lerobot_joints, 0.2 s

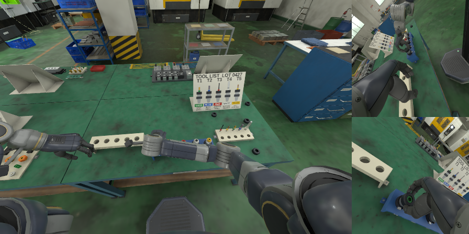R joints 0 42 -75 92 4 -95 79, 426 73 144, -1 1 -100, 100 -6 -1, 34, tips 15 23 124, 24 71 125, 6 72 125, -10 43 56, -22 42 51. L joints 94 61 -71 96 99 -101 -73, 341 374 253, 0 0 -100, -25 97 0, 40, tips 15 -19 124, 24 -74 125, 7 -74 125, -10 -40 66, -21 -39 60. Torso joints 735. Base. Camera 110 -5 742, 64 -6 -77, -9 -100 0
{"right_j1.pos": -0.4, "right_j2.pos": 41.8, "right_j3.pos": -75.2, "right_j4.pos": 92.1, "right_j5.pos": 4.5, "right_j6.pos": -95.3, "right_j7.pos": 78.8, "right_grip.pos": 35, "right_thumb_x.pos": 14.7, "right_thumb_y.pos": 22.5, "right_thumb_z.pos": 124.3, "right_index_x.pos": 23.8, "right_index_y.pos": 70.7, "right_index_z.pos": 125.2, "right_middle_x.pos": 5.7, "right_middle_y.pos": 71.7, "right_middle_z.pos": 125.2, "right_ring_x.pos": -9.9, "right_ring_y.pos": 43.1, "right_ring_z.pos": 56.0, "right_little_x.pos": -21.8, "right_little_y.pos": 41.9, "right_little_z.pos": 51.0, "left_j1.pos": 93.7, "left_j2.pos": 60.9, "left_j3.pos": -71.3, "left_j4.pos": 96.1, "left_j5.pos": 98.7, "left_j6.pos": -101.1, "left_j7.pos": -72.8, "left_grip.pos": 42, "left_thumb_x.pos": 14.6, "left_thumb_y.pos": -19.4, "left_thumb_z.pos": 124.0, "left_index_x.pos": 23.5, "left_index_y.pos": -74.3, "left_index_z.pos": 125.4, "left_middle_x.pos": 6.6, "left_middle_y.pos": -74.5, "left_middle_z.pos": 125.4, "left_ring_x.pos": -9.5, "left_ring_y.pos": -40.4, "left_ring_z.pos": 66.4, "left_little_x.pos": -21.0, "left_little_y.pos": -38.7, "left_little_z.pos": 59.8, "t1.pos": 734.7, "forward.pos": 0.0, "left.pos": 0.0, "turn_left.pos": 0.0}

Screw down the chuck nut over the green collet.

{"right_j1.pos": -9.6, "right_j2.pos": 43.1, "right_j3.pos": -69.2, "right_j4.pos": 85.6, "right_j5.pos": 3.1, "right_j6.pos": -105.6, "right_j7.pos": 92.8, "right_grip.pos": 20, "right_thumb_x.pos": 17.6, "right_thumb_y.pos": 47.8, "right_thumb_z.pos": 117.3, "right_index_x.pos": 22.2, "right_index_y.pos": 58.1, "right_index_z.pos": 122.2, "right_middle_x.pos": 5.4, "right_middle_y.pos": 58.2, "right_middle_z.pos": 120.4, "right_ring_x.pos": -10.0, "right_ring_y.pos": 43.4, "right_ring_z.pos": 55.9, "right_little_x.pos": -21.3, "right_little_y.pos": 41.5, "right_little_z.pos": 51.4, "left_j1.pos": 93.7, "left_j2.pos": 60.9, "left_j3.pos": -71.3, "left_j4.pos": 96.3, "left_j5.pos": 98.7, "left_j6.pos": -101.1, "left_j7.pos": -72.6, "left_grip.pos": 42, "left_thumb_x.pos": 14.7, "left_thumb_y.pos": -19.0, "left_thumb_z.pos": 124.0, "left_index_x.pos": 23.6, "left_index_y.pos": -73.9, "left_index_z.pos": 125.4, "left_middle_x.pos": 6.7, "left_middle_y.pos": -74.4, "left_middle_z.pos": 125.4, "left_ring_x.pos": -9.6, "left_ring_y.pos": -40.5, "left_ring_z.pos": 65.9, "left_little_x.pos": -21.3, "left_little_y.pos": -39.1, "left_little_z.pos": 59.4, "t1.pos": 734.5, "forward.pos": 0.0, "left.pos": 0.0, "turn_left.pos": 0.0}
